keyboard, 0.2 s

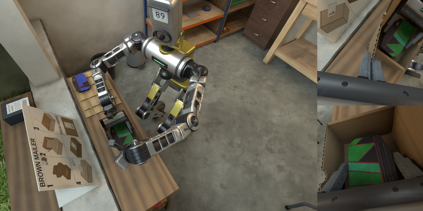R -180 903 441, 39 64 -66, -86 0 -51, 96. L -148 778 293, -45 84 31, 56 0 83, 2. Base. Camera 1681, 2 81 58, 100 -2 0

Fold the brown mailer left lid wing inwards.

R> z5 L> x2
